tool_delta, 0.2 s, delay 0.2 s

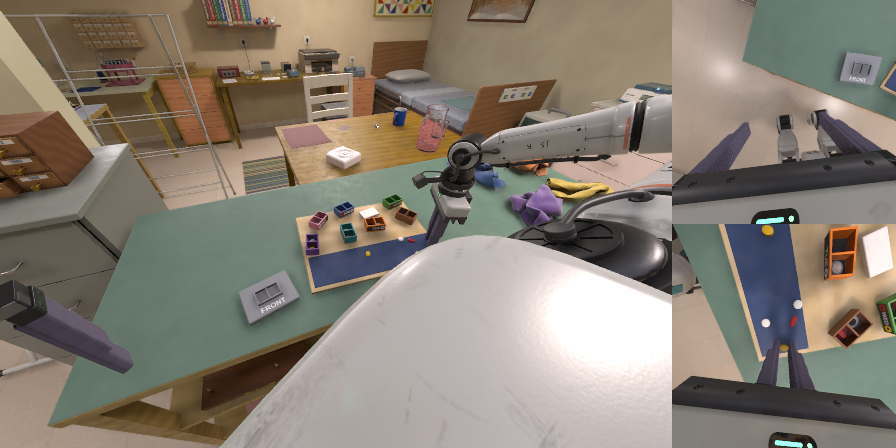R 266 460 428, 0 100 0, 8 0 100, 16. L -280 270 24, 0 100 0, 66 0 75, 128. Base. Head -48 43. Camera 495, 0 68 73, 100 0 0

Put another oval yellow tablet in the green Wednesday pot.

R536586473500500466497 L500500500 E500500
